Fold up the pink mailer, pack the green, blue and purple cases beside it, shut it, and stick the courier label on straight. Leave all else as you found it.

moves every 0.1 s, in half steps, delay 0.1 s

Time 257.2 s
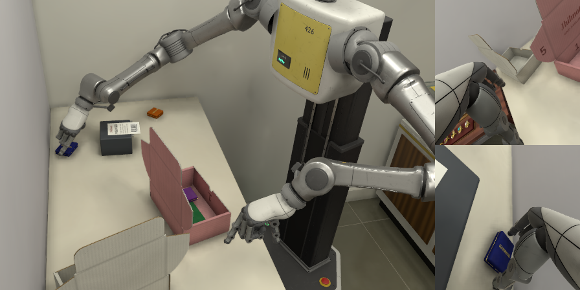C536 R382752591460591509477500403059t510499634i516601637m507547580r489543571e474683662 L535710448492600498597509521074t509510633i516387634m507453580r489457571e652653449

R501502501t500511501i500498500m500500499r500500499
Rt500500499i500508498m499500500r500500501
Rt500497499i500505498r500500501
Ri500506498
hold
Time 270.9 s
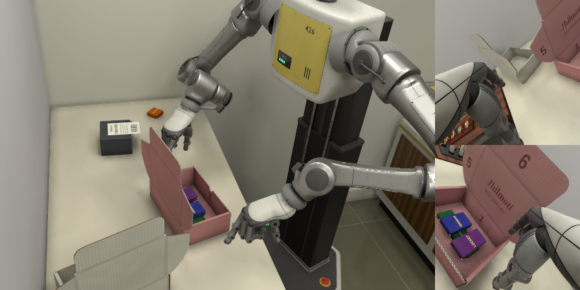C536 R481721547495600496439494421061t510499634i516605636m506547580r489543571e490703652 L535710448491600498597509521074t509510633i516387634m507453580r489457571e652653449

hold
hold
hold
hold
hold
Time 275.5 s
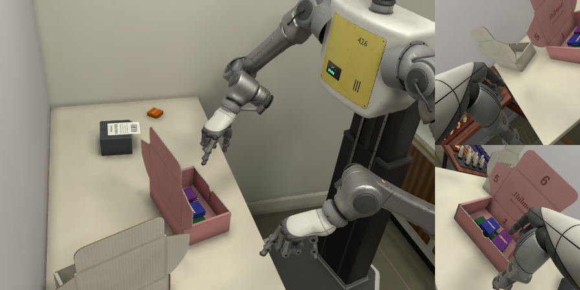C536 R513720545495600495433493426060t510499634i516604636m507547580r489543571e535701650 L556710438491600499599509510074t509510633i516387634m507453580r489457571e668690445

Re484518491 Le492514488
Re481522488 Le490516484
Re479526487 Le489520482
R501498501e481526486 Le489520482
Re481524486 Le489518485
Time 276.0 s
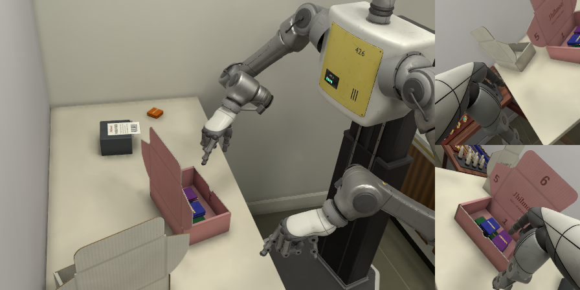C536 R513721545495600495433493426060t510499634i516604636m507547580r489543571e531707648 L556710438491600499599509510074t509510633i516387634m507453580r489457571e667694442

Re482520487 Le491516486
Re485516490 L501498501e491512489
R501500501 Le494508492
hold
hold
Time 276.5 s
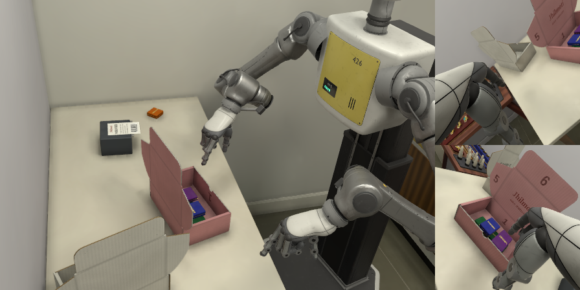C536 R513721545495600495433493426060t510499634i516604636m507547580r489543571e527712645 L556710438491600499599509510074t509510633i516387634m507453580r489457571e665698439

hold
L500500503
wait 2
Re519522488
Re542544473
Re556552464
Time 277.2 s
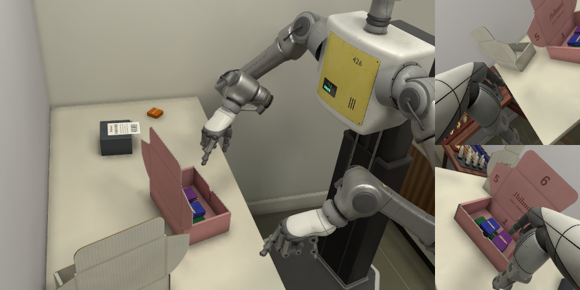C536 R513721545495600495433493426060t510499634i516604636m507547580r489543571e529714644 L556710438491600499599509510074t509510633i516387634m507453580r489457571e665698439

Re557548460
Re541534469
hold
hold
R497498503499498501500t500499500i500501500 L498498506499502501500t500498501
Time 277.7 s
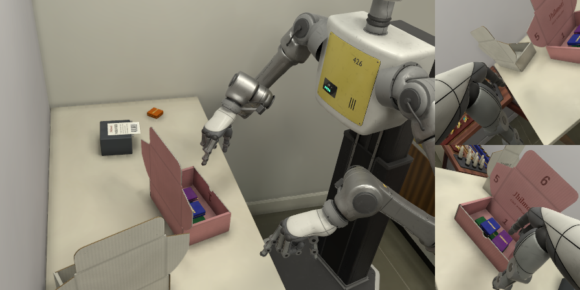C536 R513721545495600495433493426060t510499634i516604636m507547580r489543571e540724637 L556710438491600499599509510074t509510633i516387634m507453580r489457571e665698439

R482494508498486506500t501502500i500498500 L485498516498514506500t501494501i500504501
R467490513495472512500t501506500i500494500 L472498529494526510500t501491501i500507502
R457488518492466515500t502509500i500491500 L462496533492532515500t502490500i500509501
R454488518491466513500t502510500i500490500 L460496536492532515500t501493500i500510500
R456488517491466513500t502510500i500490500 L462498533492532515500i500510499
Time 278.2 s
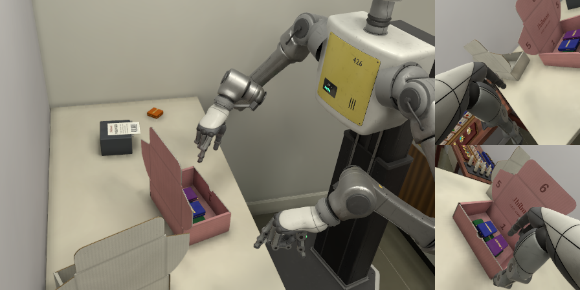C536 R506719547489599490447486416052t511505634i516598636m507547580r489543571e537719646 L550710442484599497599515493061t510501635i516395636m507453580r489457571e663699439

R456488517491466513500t502510500i500490500 L464500532494532513500t501497499i500509500
R457488518491466513500t500504500i500496500m500500499 L464498532494532513500t501494500i500510500
R456490517491466513500t501519497i501481497m500500497r500501498 L462498533492532515500t502491500i500510500
R456490517492464515500t500499500i500498500m499500500r500500501 L464498532494532516500t502490500i500504500
R456488517492464515500t500497500i500501500m500500501r500500501e474444541 L464500532495532514500t502491500i500504500
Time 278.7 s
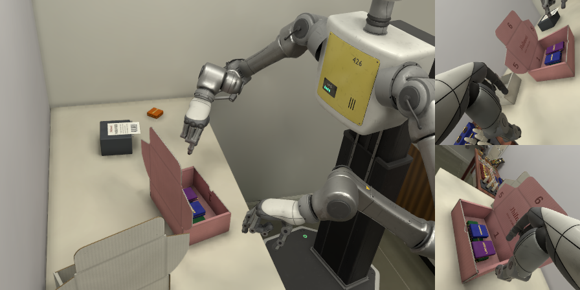C536 R493716550482596479479475405028t514520634i517581635m507547579r489544570e531707662 L539709451471596497589526463043t512492634i516412635m507453580r489457571e656699437

R456488517491466513500t499493501i499508501 L464498532494532513500t500491500i501512499m500500499r500500499
R454488518492466512500 L464498532492532515500t500502500i500501500m500500501r500500501
R454488518492466512500 L464498532492532515500t500501500i500498500r500500501e457500497
R454488516492466515500 L462498531494532513500t500499500e454500497
R454488516492466515500 L464498529494532513500t500497500e452496497
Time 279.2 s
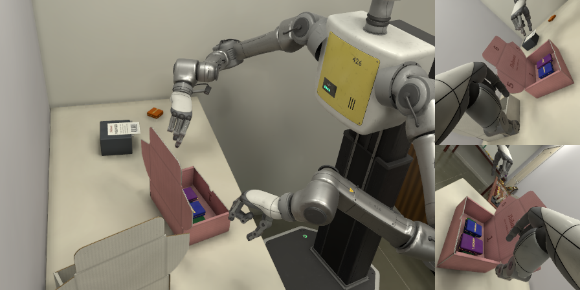C536 R481713553479591465515468406032t513517634i516584636m507547580r489544571e523690672 L527709460458591501569532436034t513485634i517417635m507453580r489457571e647698436

R456488517494466513500 L464498529494532513500
R457488515494466513500 L464500529494532513500
R457488513492466512500 L464500529492532515500
R461488505492466512500 L463498523492534515500
R463490497492464515500 L462498512494534513500
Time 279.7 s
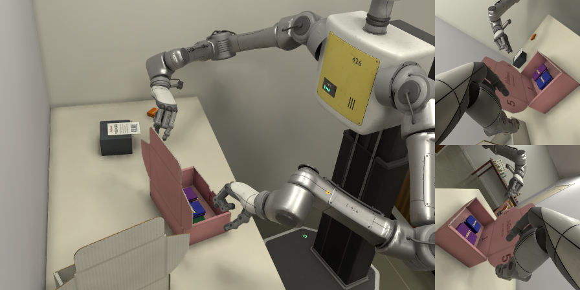C536 R468710557481586452547465419032t513517634i516584636m507547580r489544571e516683669 L516710468449585509542534416031t513482634i517416635m507453580r489456572e634697435

R464492487494464516500 L462496501494532513500
R466494478495466514500 L461496492494532513500
R469496472494466513500 L460496488491532513500
R473496473494468513500 L464494489492530512500
R485496484498482509500 L480494496496518507500
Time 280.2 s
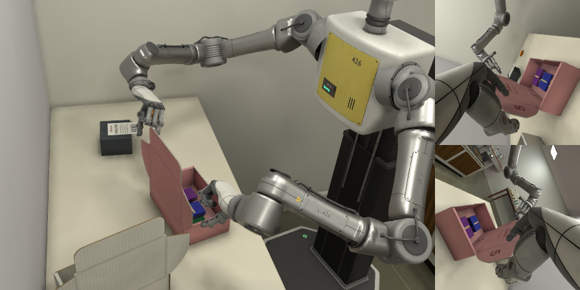C536 R458709552488579440575468442032t513517634i516584636m507547580r489544571e507683652 L504709468443580521509531405031t513482634i517416635m507453580r489456572e617693436

L496496499
hold
R503496503
R500498500500500500500
hold
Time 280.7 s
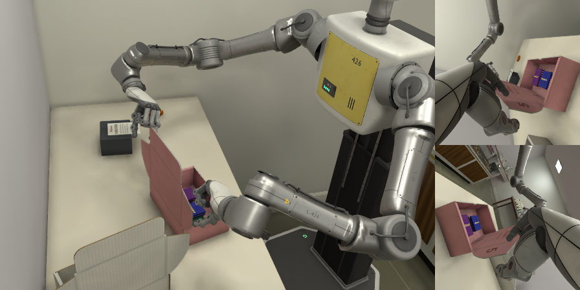C536 R456708550490578439581471449032t513517634i516584636m507547580r489544571e504682647 L501708468442578524501530405031t513482634i517416635m507453580r489456572e612692437

hold
hold
R506496500
R506496500
hold
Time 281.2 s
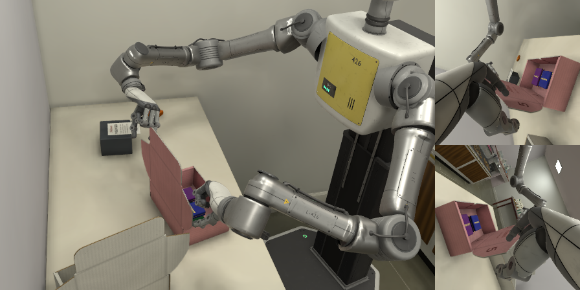C536 R456708549490578439581470449032t513517634i516584636m507547580r489544571e504682646 L501709468442578524501530405031t513482634i517416635m507453580r489456572e612692437

hold
R517500472 L487500526
R531502447500502500500 L474502554500498500500
R533502444500506500500 L470502559500494500500
R528502456500510497500 L476500548503490500500
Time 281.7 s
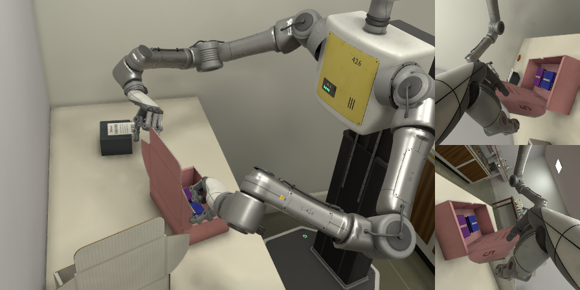C536 R459709544490578439581470449032t513517634i516584636m507547580r489544571e504684644 L498709473443578524502530405031t513482634i517416635m507453580r489456572e609693439

R521498473497518492500 L489496533510482498500
R514494491495526488500 L501496517514474496500
R510494501493530486500t500501500 L506494508515470498500
R510494504492532485500 L509494505515468498500i499500500
R510496504491534486500e525516535 L509496505516468500500
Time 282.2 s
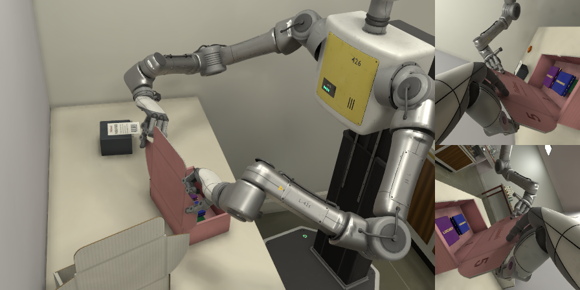C536 R463709537485578439567463435033t513517634i516584636m507547580r489544571e508688647 L495709481441578519520538410032t513483634i517416635m507453580r489456572e611698442

R511496502491534489500 L510496506514468502500
R513496503491534489500 L510496509514466502500
R513496503491534489500 L510496509514466502500
R513496503492534488500i499500499 L510496509514466502500
R514498502492532488500 L509496511514466499500
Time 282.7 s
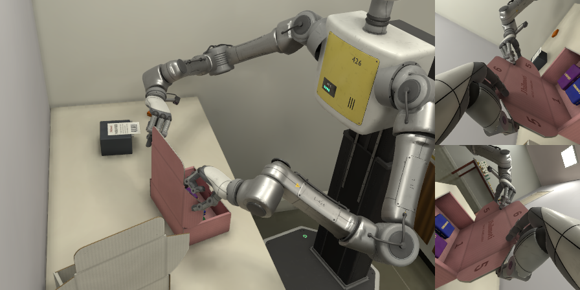C536 R465708538475576440538451422032t513518634i517584636m507547580r489544571e515692658 L496708482436576511546549426031t513482634i517416635m507453580r489456572e621708448

R516496500491532489500 L508496509516466500500
R515496498489532488500 L508496509516466503500
R515496498488532487500 L506496511517468502500i499498500
R514496496488532487500 L506496511517468502500
R512496495486532485500 L506498511519468503500t500500499
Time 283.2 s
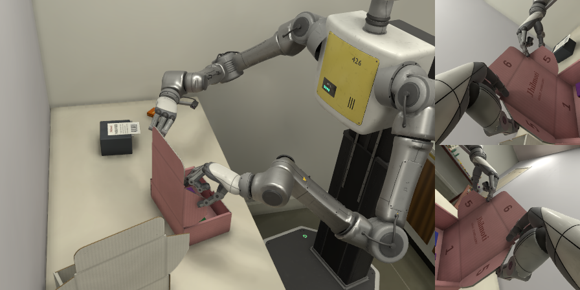C536 R468707538468575442511443419032t513517634i516583635m507547580r489544571e525703660 L498707484434575503563558448031t513482634i516417635m507453580r489456572e624723466

R512496495485532487500i500501501 L506498511520468504500
R511498496485530487500 L505498510520470504500e496534592
R511498496484528485500 L502498510520472507500i499497500e499526579
R510498495481528486500t500501499i499502500 L502498510522472509500e503520578
R511498494479528487500i499503500 L502498510523472510500t500500501i499496501e503516581
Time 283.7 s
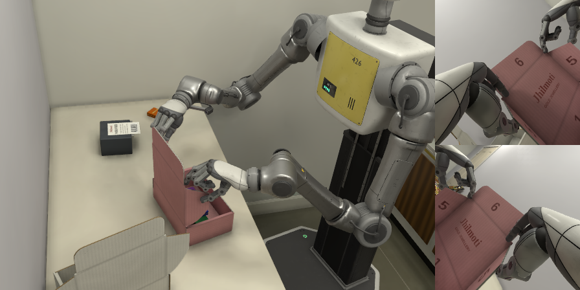C536 R470706538462572442478432430031t513517634i516583636m507547580r489544571e544723646 L499706487430572498571568483031t513483633i516417635m507453580r489456572e624734490

R511498494479528487500 L502500510522474511500e502512585
R510500495479528487500 L502500510522474511500e500508588
R508502494479526487500t500502500i500503500e573530420 L501500508522474511500i500498500e496504592
R506500500481524488500e556520440 L503498505520476510500e495500581
R489488525488516492500e512504495 L516488479513484506500t500499500e509502505
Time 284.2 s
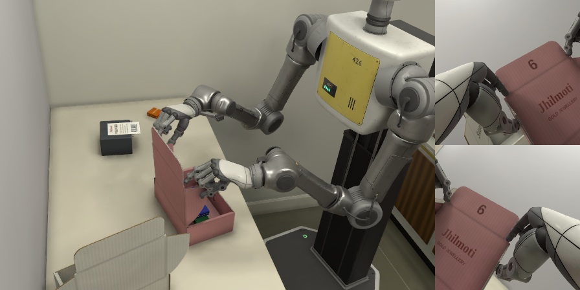C536 R472705537456565438454424454032t513517633i516584635m507547580r489544571e565735626 L499705488424565495563576515033t513483634i516415636m507453580r489456572e625737513

R475478550e472490544 L528478450e522502421
R471480551503496497500t500502501i500499500 L529478443503504497500i500501500e525496378
R473486540505490494500 L521486452502510491500i500502500e523486368
R479494521509484490500t500499500 L507494468503518487500
R483502507513476485500i500499500 L495504482506524481500
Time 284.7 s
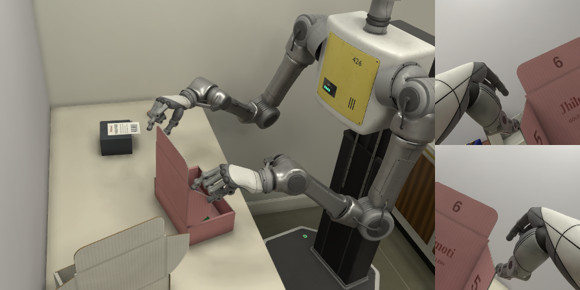C536 R466701547457565437448425458031t513519634i516585635m507547580r489544571e558732636 L504701478424565496563574522032t513482634i516415636m507453580r489456572e630736495

R486506498515474484500 L491508489506526478500
R486508498516474482500 L490508491506528478500
R487508497516474482500 L491506489506528478500
R487508497515472484500 L492506488506526478500
R487508497513472482500 L491508489506526478500
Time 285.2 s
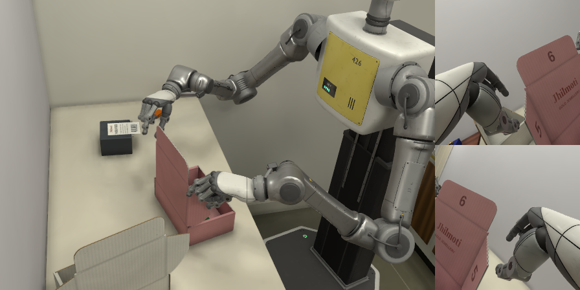C536 R462704547482578440451440437032t513518634i516584636m507547580r489544571e536716653 L502704475439578517580560509032t513482634i516416636m507453580r489456572e629723463

R487508497514474481500 L490508491509528478500
R486506495516474482500 L490508491509528478500
R486506495515472484500 L490508491506528478500
R486506495515474484500 L488508489506528478500
R488506495513476485500 L490506491507524480500
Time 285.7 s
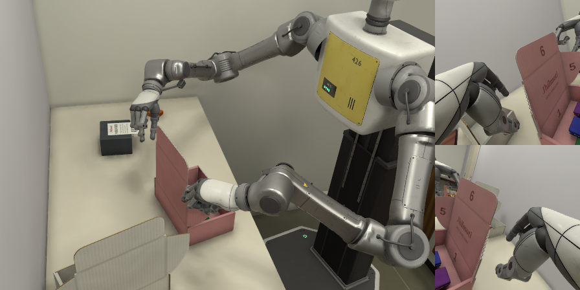C536 R459707546510586450461458418032t513517634i516584636m507547580r489544571e518698656 L500707473463586534590542490032t513482634i516416636m507453580r489456572e624703442

R496502496508484491500 L496500496505516488500
L500498500
hold
hold
R521498489499502499500 L501498523500498503500
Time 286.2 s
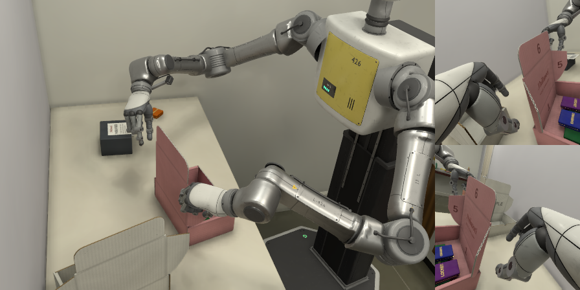C536 R458708545522588458468466412032t513517634i516584636m507547580r489544571e512692651 L499708472476588541592534481032t513482634i516416636m507453580r489456572e619695437

R538500475496504499500 L498498544502498504500
R544500472494504500500 L500498551503496505500
R542498473494508500500 L503496545505492507500
R536500481494516498500 L506500535507484504500
R528500490493526493500 L507502525510474501500
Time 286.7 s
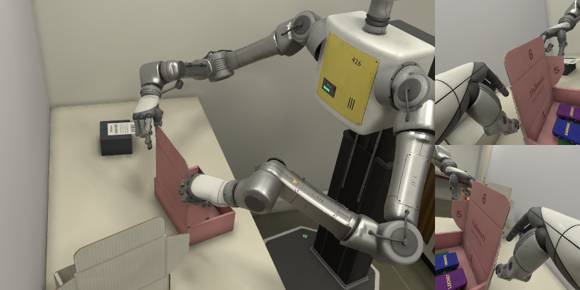C536 R465708540521587455466463414032t513517634i516584635m507547580r489544571e515697652 L498708481472586542591537484032t513482634i516416636m507453580r489456572e619701442

R524500491494532492500 L507500522510468501500
R523500489494532492500 L503500524509468502500
R524500482494522495500 L498500530504480501500
R527500476 L497500537500496503500
R530504484495494509500 L506506532496512510500t500499499
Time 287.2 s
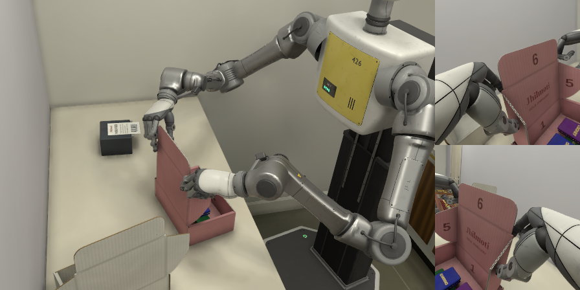C536 R472708537514583446444462427033t513516634i516584636m507547580r489544571e525708651 L499708487461583541592539509032t513483634i516416636m507453580r489456572e620715455

R535508496490480518500t500502501 L520510526491522519500i501500499
R541512505486476519500t500503501 L531514525492524525500
R543518506484476521500t500503500i500498500 L534520528492522527500t501496500m499499502
R543524509480478522500t501509499i501492499m499501502r500500499e529506534 L534528528493518529500t500495500i500505500r500500499
R545530510477482523500t501509499m499501501r500500497e533508535 L534532525493516529500t500492500i500508500m499499501r500500497
